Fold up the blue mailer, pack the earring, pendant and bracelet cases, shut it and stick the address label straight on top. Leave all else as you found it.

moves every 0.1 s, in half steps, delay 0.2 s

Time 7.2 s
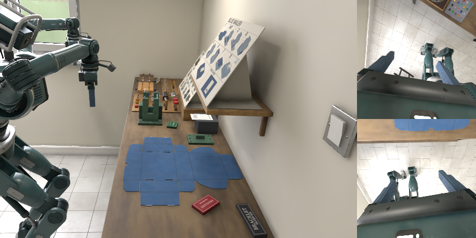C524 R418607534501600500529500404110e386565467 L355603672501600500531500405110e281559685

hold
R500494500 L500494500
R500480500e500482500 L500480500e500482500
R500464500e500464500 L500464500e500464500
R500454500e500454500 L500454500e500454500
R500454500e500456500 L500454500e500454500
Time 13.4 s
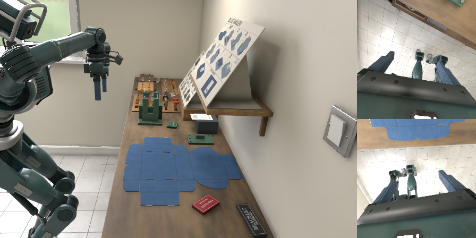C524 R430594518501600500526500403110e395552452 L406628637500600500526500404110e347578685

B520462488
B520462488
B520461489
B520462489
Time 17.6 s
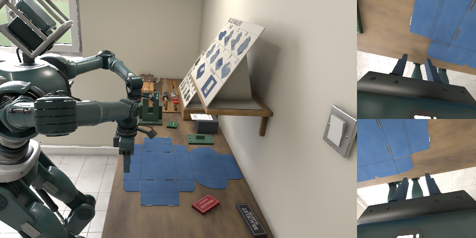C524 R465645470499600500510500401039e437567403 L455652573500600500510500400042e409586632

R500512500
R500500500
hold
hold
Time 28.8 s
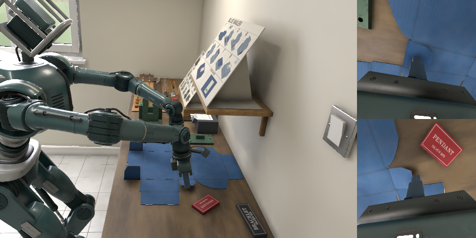C524 R520663478521598499508497400000e458586430 L514670542522597489509486401000e440601590

R494486566508498501500
R493512572512498504500
R496524566514500502500
R497534562514500502500
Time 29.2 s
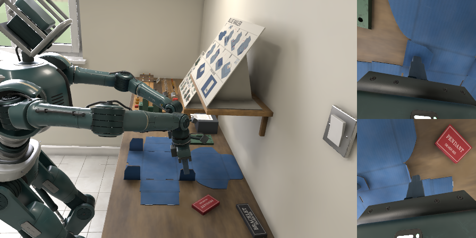C524 R519657490521598503509501400000e459582434 L514670542522597488509486401000e440601589

R498544552514500502500
R498550538514500500500
R499546520510500500500
R501530508504500501500 L497516491
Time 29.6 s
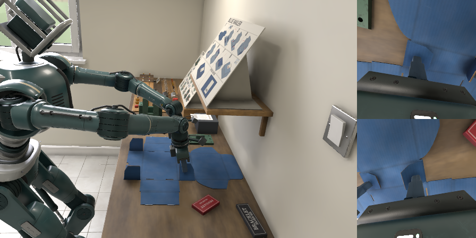C524 R518664502519597512509511401000e461588440 L514670542522597488509486401000e440601589

R502498498496500501500 L497492495504500503500
R503468490492500501500 L498464498508500503500
R505444482488500498500e500456502 L500436510512500500500
R503430478484500498500 L497426520514500500500
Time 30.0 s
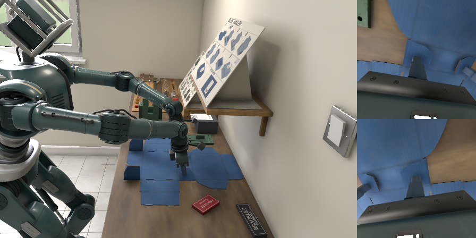C524 R518667504519597513509512401000e461591441 L513669541521597490509488401000e440600589

R502430476484500498500 L496428526514500502500
R498440471488500500500 L495436519510500503540
R483462463493500503500 L479456493505500507540
R464484456499500508500 L462478460502500510540
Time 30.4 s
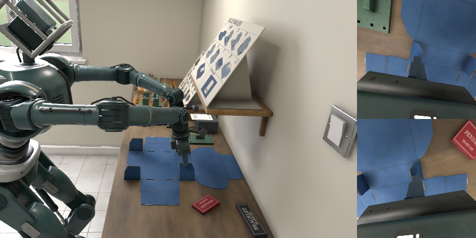C524 R518653499521598503509501400000e460582441 L513654546521598500509498400000e441592590

R451498438499500510500 L443492435500502514540
R449502424499500510500 L428500427498500516540
R454508414499500510500 L418518437498500514540
R463512410500500510500 L418540455500500514540
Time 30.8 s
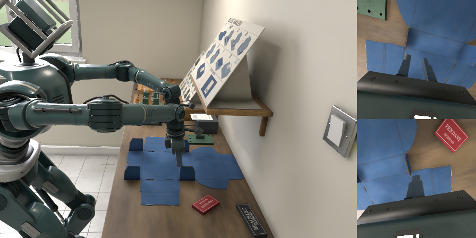C524 R511649488516599501509500400000e457577432 L504649536513599501508500400034e441588588

R468514406500500510500 L445556478500500516540
R469516408499500510500e463506438 L479556491498500514538
R469516408499500510500e460504441 L496538497499500508500e503516490
R470518415499500510500e461508448 L500514500
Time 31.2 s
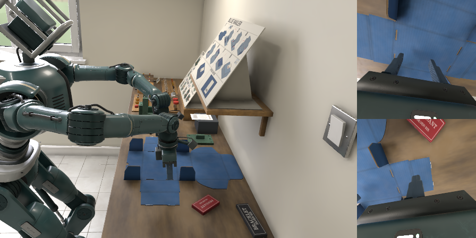C524 R503652468509600501509500400000e450578415 L490657528502600500509500400070e441591588

R479530440499500510500e478512470
R490542472499500510500
R499530492
R500510498
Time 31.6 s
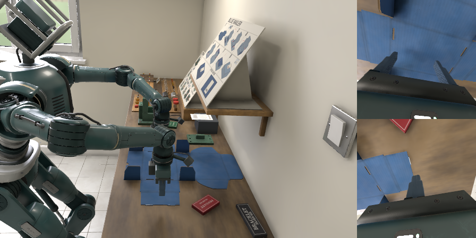C524 R497657453502600500509500400000e442580405 L489661528500600500509500400095e442593586

hold
hold
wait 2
R499532504 L500536500
R499560508 L500568500
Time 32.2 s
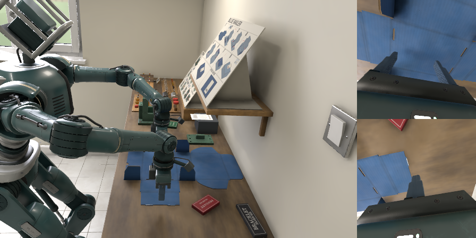C524 R497660452500600500509500400000e443581405 L490661528500600500509500400095e442593586

R499560506 L500574500
R500536502 L502552500
R498520502500500500500 L500528500
R501516504
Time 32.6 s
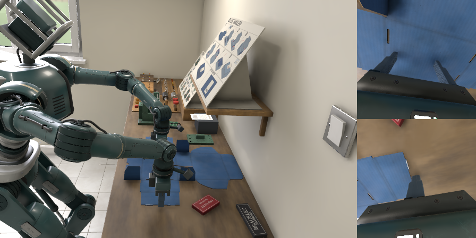C524 R497669453500600500509500400000e445585407 L490671528500600500509500400095e442599585

R504510515
R503508523
R501504522
R500498516
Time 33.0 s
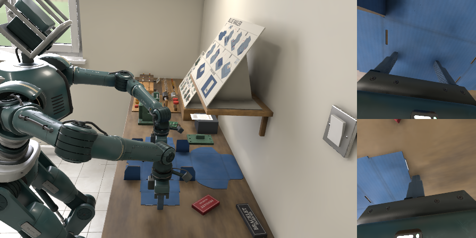C524 R497671454500600499508499400000e446586408 L490671528501600500508499400094e442599585

R500486516
R501470520
R500456528
R499450536
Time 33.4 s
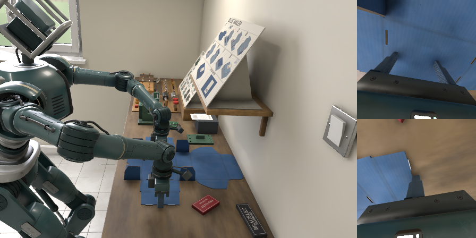C524 R497670455501600498508498400000e446586409 L490671528501600500508499400094e442599585

R504502501500500500500 L502504500500500500500
R504524488
hold
hold
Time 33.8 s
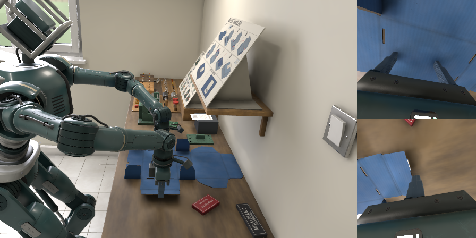C524 R497664458501600498508498400000e446583409 L490671529501600499508499400095e442599585

hold
R502502500500500500522
R503508496 L500510500
R505516495 L500516500
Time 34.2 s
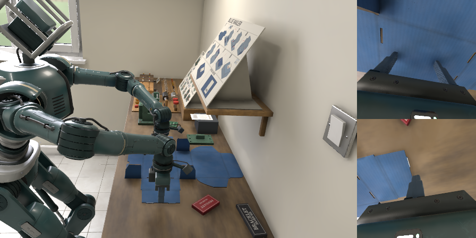C524 R497666457501600498508498400000e446584408 L490671528501600499508499400095e442599585

R505522497
R502526500
R502524502
R501518504
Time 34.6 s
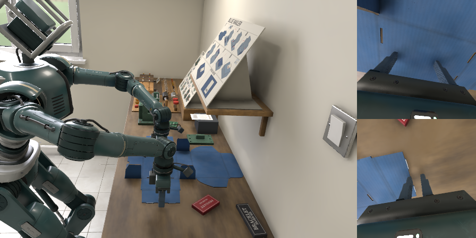C524 R497669456501600498508498400022e447586409 L490671528501600500508499400095e442599585

R500514512
R499512520 L500516500
R499508522
R499504520
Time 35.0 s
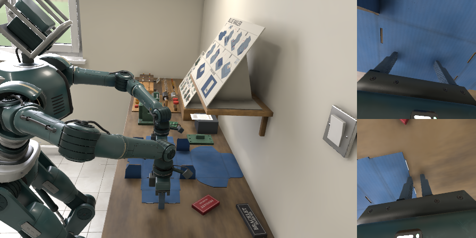C524 R497670457501600498508498400020e447587409 L490671528501600500508499400095e442599585

R500492514
R500476512
R502460514
R499454520
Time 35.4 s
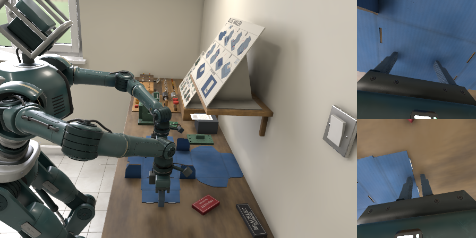C524 R497670460501600498508498400022e448586411 L490671528501600499508499400094e442599585

R499454530e506476513
R499462536e509474520
R498484538
R498504538
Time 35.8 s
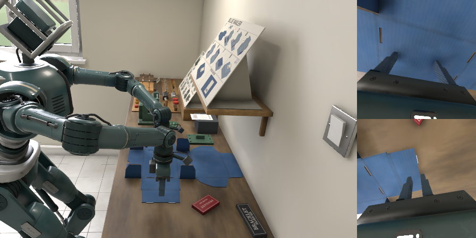C524 R497660464501600498508498400022e448582412 L490671528501600500508499400094e442599585

R499508544
R497498546
R493472531
R486450512
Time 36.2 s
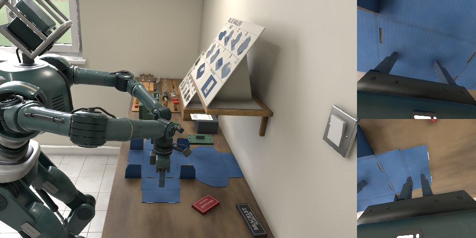C524 R496659473501600498508498400022e451581417 L490671528501600500508499400094e442599585

R463448515501500496500
R437458527501500490500
R423474539502500488500
R416486546504500488500e492474499
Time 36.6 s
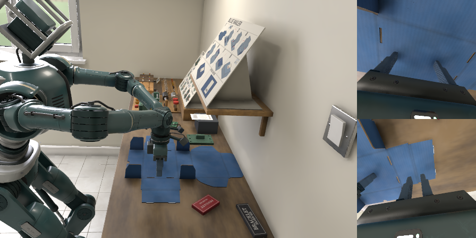C524 R491650478502600498508498400022e451576417 L490671528501600500508499400094e442599585

R414496548504500488500
R417502544502500488500
R438518533501500492500
R462530523503500494500
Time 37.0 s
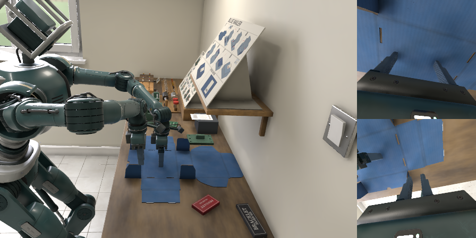C524 R474646487512599500508500400022e449571417 L490671528501600499508499400094e442599585

R484526512
R495510503
hold
hold
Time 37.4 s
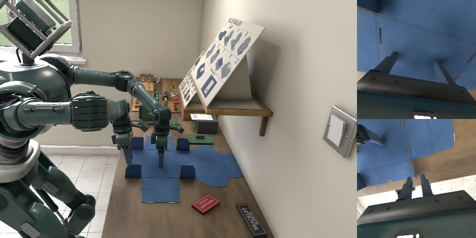C524 R464650492517598502508500400022e451572420 L490671528501600500508499400094e442599585

hold
hold
R504502501
R506504499
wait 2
